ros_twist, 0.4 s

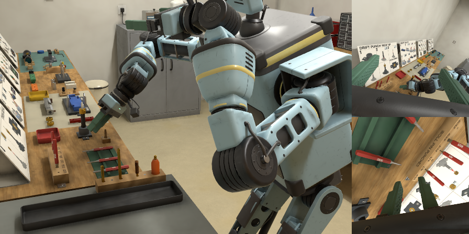R 512 -276 98, 70 1 -71, 47 74 48, 30. L 416 66 494, 50 -86 -7, -85 -51 15, 110. Base. Camera 710 1072 618, -32 -88 -34, -94 34 0

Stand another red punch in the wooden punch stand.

right_twist: {linear: {x: -0.070, y: -0.013, z: -0.053}, angular: {x: -1.09, y: -0.01, z: 1.08}}
right_gripper: {position: 0.030}
left_twist: {linear: {x: 0.000, y: 0.000, z: 0.000}, angular: {x: 0.00, y: 0.00, z: 0.00}}
left_gripper: {position: 0.110}
cmd_vel: {linear: {x: 0.000, y: 0.000}, angular: {z: 0.000}}
